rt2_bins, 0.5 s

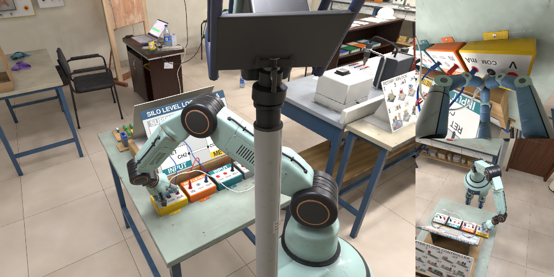R 492 225 71, 27 -48 -83, 67 71 -20, 8, tips 0 -14 133, 8 5 132, -11 7 133. Base. Camera -372 534 907, 73 -42 -54, -52 -86 -2

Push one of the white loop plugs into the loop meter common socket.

0 126 133 123 151 136 128 255 128 128 128 125 127 125 128 129 129 128 128 128
